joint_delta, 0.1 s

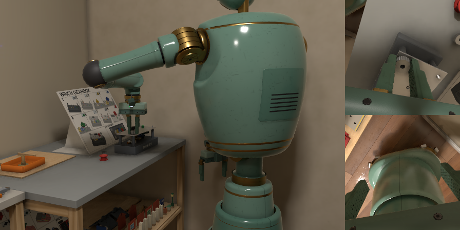R joints 4 2 -42 90 35 -107 76, 283 -39 683, 0 0 -100, 0 -100 0, 110. L joints 60 62 -73 117 100 -101 45, 394 295 901, 0 0 -100, 63 78 0, 21. Torso joints 363. Base. Camera -1004 871 1202, 87 -47 -15, -48 -88 0

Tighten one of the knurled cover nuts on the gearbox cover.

L489498515498503492205479 B500500500
